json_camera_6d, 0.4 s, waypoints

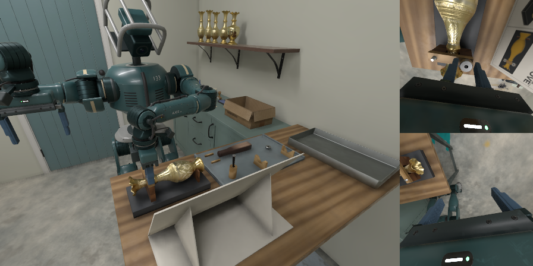R -451 5 538, -2 89 46, -88 21 -42, 110. L -166 142 619, -2 89 46, 42 43 -80, 37. Base. Camera 1379, 2 -89 -46
{"right": {"position": [-0.451, 0.005, 0.538], "rotation": [0.472, 0.416, -0.777, -0.882, 0.206, -0.425], "gripper": 0.110}, "left": {"position": [-0.166, 0.142, 0.619], "rotation": [0.907, -0.180, 0.382, 0.422, 0.427, -0.800], "gripper": 0.037}, "base": [0.000, 0.000, 0.000]}

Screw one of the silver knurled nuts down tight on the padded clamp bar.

{"right": {"position": [-0.451, 0.005, 0.538], "rotation": [0.472, 0.416, -0.777, -0.882, 0.206, -0.425], "gripper": 0.110}, "left": {"position": [-0.166, 0.143, 0.619], "rotation": [0.906, -0.181, 0.383, 0.423, 0.427, -0.799], "gripper": 0.000}, "base": [0.000, 0.000, 0.000]}
